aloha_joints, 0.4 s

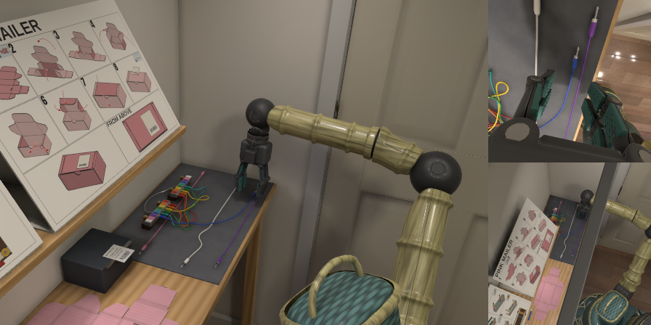R joints 166 41 24 91 -36 -91 89, 654 -395 51, -4 12 -99, -94 -34 0, 54. Torso joints 97. Base. Camera -118 454 763, 60 -64 -48, -70 -71 6
[2.894, 0.718, 0.420, 1.590, -0.623, -1.592, 1.549, 0.48, 0.097, 0.000, 0.000, 0.000]

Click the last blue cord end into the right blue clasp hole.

[2.875, 0.735, 0.423, 1.602, -0.652, -1.586, 1.460, 0.13, 0.097, 0.000, 0.000, 0.000]
